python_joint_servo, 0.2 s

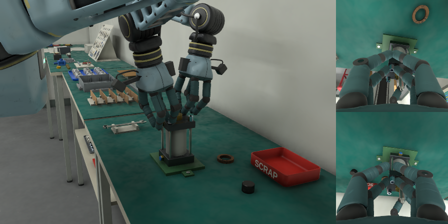R joints 112 31 -110 130 86 -72 -1, 363 -57 126, 22 3 -97, -16 99 0, 4, tips 18 -11 129, 19 9 129, -19 12 131, -19 -11 131. L joints 104 11 -110 78 -60 81 -21, 453 1 126, -22 -3 -97, 16 -99 0, 0, tips 18 7 129, 19 -6 128, -19 -11 131, -19 10 131. Torso joints 657. Base. Camera 120 -714 359, 35 89 -29, 93 -36 -1
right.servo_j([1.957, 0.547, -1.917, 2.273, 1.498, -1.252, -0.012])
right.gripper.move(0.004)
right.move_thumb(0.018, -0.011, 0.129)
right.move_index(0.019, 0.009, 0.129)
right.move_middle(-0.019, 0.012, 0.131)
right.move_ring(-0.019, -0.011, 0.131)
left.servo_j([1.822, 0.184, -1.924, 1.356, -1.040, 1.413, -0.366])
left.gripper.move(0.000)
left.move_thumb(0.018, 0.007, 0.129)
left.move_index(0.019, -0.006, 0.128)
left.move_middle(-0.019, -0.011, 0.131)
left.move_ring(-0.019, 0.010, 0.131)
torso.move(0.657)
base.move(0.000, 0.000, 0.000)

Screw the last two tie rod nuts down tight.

right.servo_j([1.954, 0.431, -1.903, 2.199, 1.543, -1.329, 0.448])
right.gripper.move(0.000)
right.move_thumb(0.018, 0.011, 0.116)
right.move_index(0.019, -0.022, 0.108)
right.move_middle(-0.019, -0.025, 0.105)
right.move_ring(-0.019, 0.024, 0.105)
left.servo_j([1.795, 0.088, -1.897, 1.267, -1.095, 1.513, -0.764])
left.move_thumb(0.018, 0.001, 0.124)
left.move_index(0.019, 0.004, 0.122)
left.move_middle(-0.019, 0.008, 0.121)
left.move_ring(-0.019, -0.008, 0.121)
torso.move(0.658)
